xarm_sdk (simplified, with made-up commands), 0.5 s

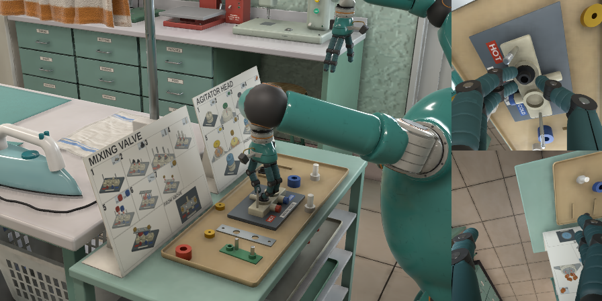R 453 -273 323, 0 0 -100, 0 100 0, 126, tips 0 -75 146, 12 74 147, -12 74 147. L 418 213 72, -5 0 -100, 97 -22 -5, 23, tips 0 20 146, 12 -20 147, -12 -19 147. Base. Camera -342 1385 798, 55 -73 -40, -80 -61 0
right.set_servo_cartesian([452.9, -273.1, 323.2, 180.0, 0.2, 180.0])
right.set_gripper_position(850)
right.move_thumb(0.0, -74.9, 145.6)
right.move_index(11.5, 73.6, 146.7)
right.move_middle(-11.5, 73.6, 146.7)
left.set_servo_cartesian([418.0, 213.1, 72.1, -177.0, 0.7, 77.5])
left.set_gripper_position(153)
left.move_thumb(0.0, 20.2, 146.0)
left.move_index(11.5, -19.7, 146.7)
left.move_middle(-11.5, -19.4, 146.7)
base.move(0.0, 0.0, 0.0)

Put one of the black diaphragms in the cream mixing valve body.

right.set_servo_cartesian([452.7, -273.2, 323.5, 180.0, 0.2, 180.0])
left.set_servo_cartesian([396.0, 218.4, 75.9, -180.0, -0.1, 77.4])
left.set_gripper_position(151)
left.move_thumb(0.0, 20.3, 146.0)
left.move_index(11.5, -19.8, 146.7)
left.move_middle(-11.5, -19.4, 146.4)
base.move(-0.1, 0.0, 0.0)
